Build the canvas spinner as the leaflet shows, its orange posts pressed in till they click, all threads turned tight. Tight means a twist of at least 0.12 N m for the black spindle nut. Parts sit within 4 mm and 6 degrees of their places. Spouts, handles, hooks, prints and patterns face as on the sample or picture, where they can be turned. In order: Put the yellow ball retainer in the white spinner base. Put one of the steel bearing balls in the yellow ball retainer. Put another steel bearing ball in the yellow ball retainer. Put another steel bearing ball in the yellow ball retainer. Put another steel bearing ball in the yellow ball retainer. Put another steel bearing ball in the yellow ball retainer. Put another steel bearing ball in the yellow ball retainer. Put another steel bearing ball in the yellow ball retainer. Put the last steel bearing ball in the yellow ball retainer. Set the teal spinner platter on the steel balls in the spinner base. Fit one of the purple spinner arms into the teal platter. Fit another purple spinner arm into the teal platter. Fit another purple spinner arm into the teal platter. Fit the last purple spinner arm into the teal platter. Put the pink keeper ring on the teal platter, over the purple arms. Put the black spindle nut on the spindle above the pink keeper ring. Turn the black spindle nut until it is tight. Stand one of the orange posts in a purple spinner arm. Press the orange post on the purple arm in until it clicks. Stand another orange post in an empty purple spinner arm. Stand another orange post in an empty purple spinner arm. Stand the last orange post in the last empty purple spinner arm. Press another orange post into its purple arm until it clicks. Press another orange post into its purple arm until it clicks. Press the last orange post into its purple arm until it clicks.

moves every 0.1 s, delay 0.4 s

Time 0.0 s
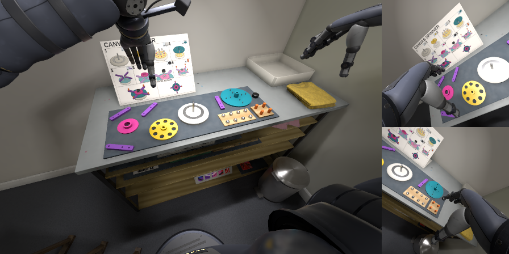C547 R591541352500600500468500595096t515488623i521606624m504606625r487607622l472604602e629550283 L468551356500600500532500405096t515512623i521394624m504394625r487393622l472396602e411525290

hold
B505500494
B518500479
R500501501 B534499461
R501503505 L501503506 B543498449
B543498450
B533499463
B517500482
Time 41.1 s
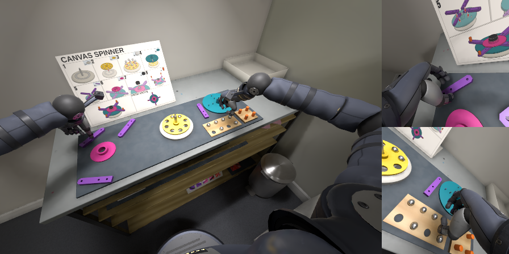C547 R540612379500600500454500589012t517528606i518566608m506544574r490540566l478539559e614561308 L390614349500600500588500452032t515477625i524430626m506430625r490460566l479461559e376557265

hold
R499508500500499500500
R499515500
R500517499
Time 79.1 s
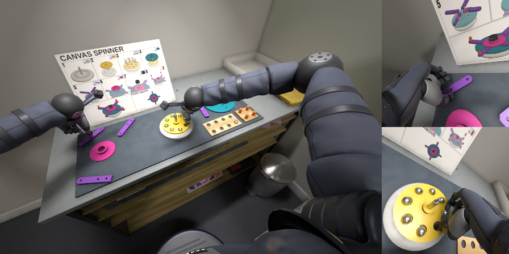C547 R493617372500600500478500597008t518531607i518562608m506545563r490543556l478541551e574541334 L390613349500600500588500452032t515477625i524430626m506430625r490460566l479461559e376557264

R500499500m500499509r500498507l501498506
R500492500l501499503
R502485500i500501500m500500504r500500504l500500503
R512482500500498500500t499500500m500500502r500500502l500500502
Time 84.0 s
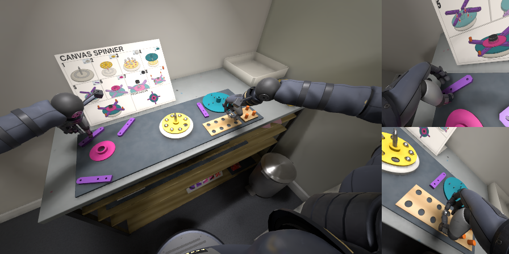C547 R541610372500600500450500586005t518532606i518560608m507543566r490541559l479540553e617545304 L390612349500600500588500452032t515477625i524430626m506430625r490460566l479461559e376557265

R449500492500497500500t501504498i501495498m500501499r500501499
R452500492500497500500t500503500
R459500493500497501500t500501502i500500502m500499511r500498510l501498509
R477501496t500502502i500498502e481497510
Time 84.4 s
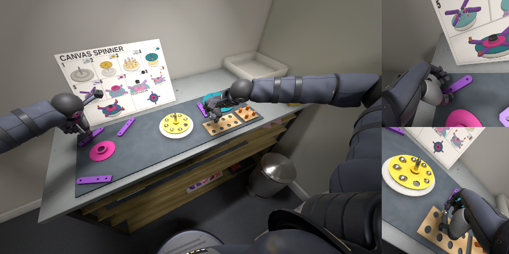C547 R519610368500600500445500584004t518533606i518559608m507544564r490542556l478541551e604541318 L390612349500600500588500452032t515477625i524430626m506430625r490460566l479461559e376557265

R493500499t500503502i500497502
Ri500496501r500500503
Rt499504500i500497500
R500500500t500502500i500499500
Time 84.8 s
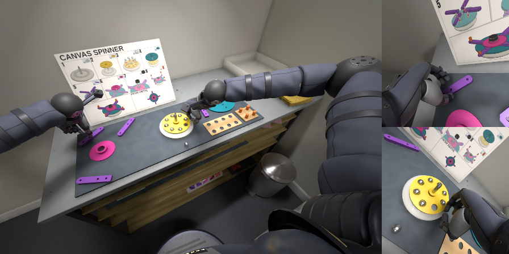C547 R497610364500600500441500581000t518536605i519555607m507543568r490541560l479540555e588539329 L390612349500600500588500452032t515477625i524430626m506430625r490460566l479461559e376556264

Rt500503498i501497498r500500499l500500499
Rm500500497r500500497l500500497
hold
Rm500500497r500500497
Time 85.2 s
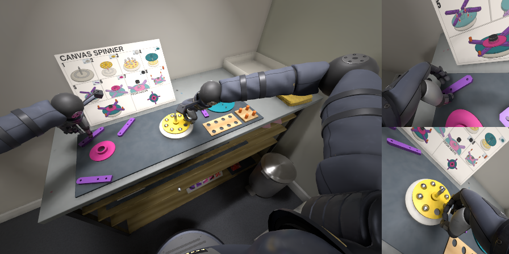C547 R496610364500600500441500581000t518539607i519552608m507543574r490540566l479539560e587539329 L390613349500600500588500452032t515477625i524430626m506430625r490460566l479461559e376557264

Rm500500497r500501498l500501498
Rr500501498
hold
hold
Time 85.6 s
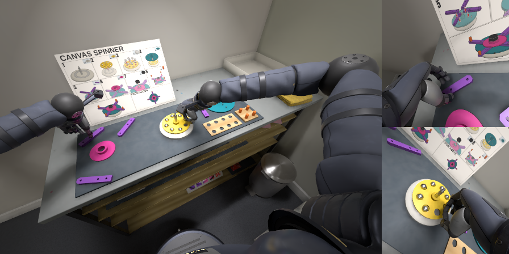C547 R496610364500600500441500581000t518540606i520551608m507543571r490540563l479539557e587539329 L390613349500600500588500452032t515477625i524430626m506430625r490460566l479461559e376557264

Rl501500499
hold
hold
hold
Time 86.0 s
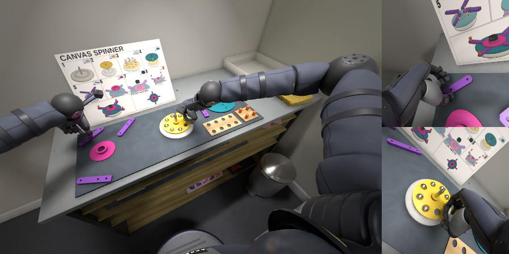C547 R496610364500600500441500581000t518540606i520551608m507543569r490541561l478540556e587539329 L390613349500600500588500452032t515477625i524430626m506430625r490460566l479461559e376557264

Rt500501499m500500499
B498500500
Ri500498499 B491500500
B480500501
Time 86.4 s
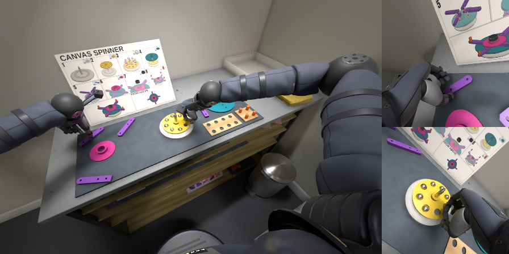C547 R496610364500600500441500581000t518540606i520551608m507543569r490541561l479540555e587539329 L390613349500600500588500452032t515477625i524430626m506430625r490460566l479461559e376557264

B467500503
B455500505
B446499505
B440499505
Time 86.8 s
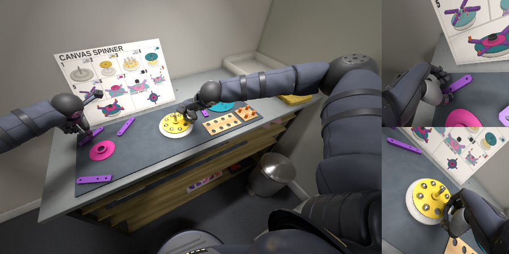C547 R496611364500600499441500581000t517539606i520551608m507543568r490541561l479540555e588539328 L390613349500600500588500452032t515477625i524430626m506430625r490460566l479461559e376557264

B438499504
B438499502
B441499501
B447499501
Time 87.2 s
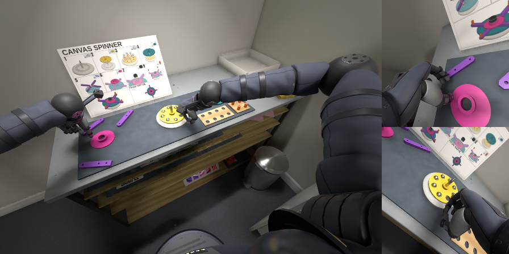C547 R496611364500600500441500581000t517539606i520551608m507543568r490541561l479540555e587539328 L390613349500600500588500452032t515477625i524430626m506430625r490460566l479461559e376557264

B455499500
B466499499
B478499498
hold
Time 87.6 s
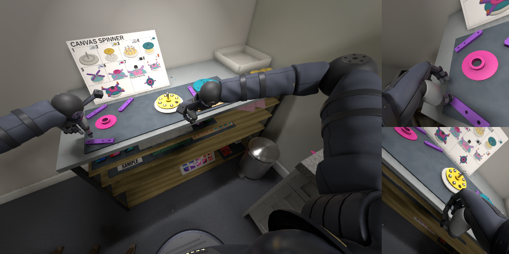C546 R496610364500600500441500581000t517539606i520551608m507543568r490541561l479540555e588539327 L390612349500600500588500452032t515477625i524430626m506430625r490460566l479461559e376557262

hold
hold
hold
hold
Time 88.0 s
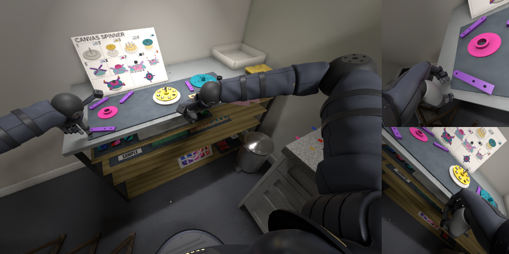C546 R496610365500600500441500581000t517539606i520551608m507543568r490541561l479540555e587540330 L390612350500600500588500452032t515477625i524430626m506430625r490460566l479461559e376557265

hold
hold
hold
hold
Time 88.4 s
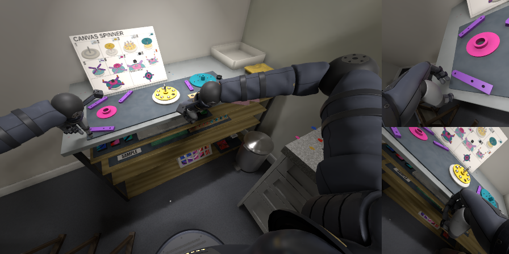C547 R496611364500600499441500581000t517539606i520551608m507543568r490541561l479540555e588539328 L390613349500600500588500452032t515477625i524430626m506430625r490460566l479461559e376557264

hold
R497506496500499500500i500499499 L500490499500502500500 B500500500
R494515493500498500500t500498500i499503500m500500502r500500501l500500501 L501480499500504500500
R489527489500497500500t500491502i499512501m500500504r500500502l500499502 L502467495500506500500
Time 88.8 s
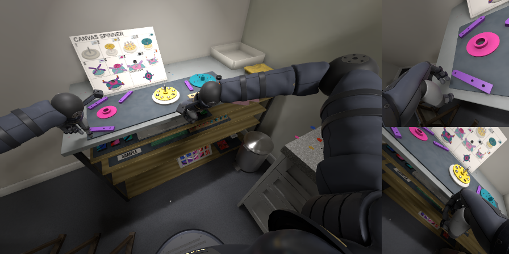C547 R496610364500600500441500581000t517539606i520551608m507543568r490541561l479540555e588539328 L390613349500600500588500452032t515477625i524430626m506430625r490460566l479461559e376557264

R485535485500497500500t500488499i498516500m499500505r500499505l500499504 L505458489500508500500
R482541483500496500500t500488501i498514500m499500505l500498503e481521510 L509455480500509500500e490480482
R481543483501495500500r500500502l500500502e478525510 L512456472500509500500e489481479
R480544483501495500500t500497500i500502500r500500501l500500501e478528508 L514458468500510500500e490483478
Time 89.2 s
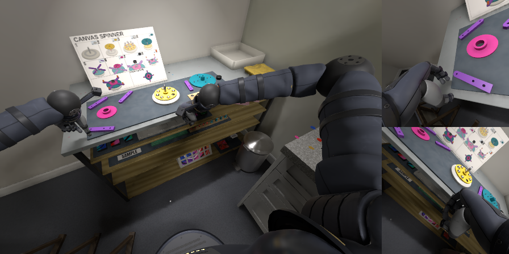C547 R495615362500600500440500580000t517539606i519553608m507543569r490541561l479540555e585543330 L390607349500600500586500448032t515477625i524430626m506430625r490460566l479461559e374554263

R480544484500496500500e477530506 L516459468499510500500e491484478
R479544486500495500500e476531504 L516459468499510500500e492484478
R479544488500495500500e475532502 L515459467499510499500
R478544488500496501500e475532500 L515459467499509499500
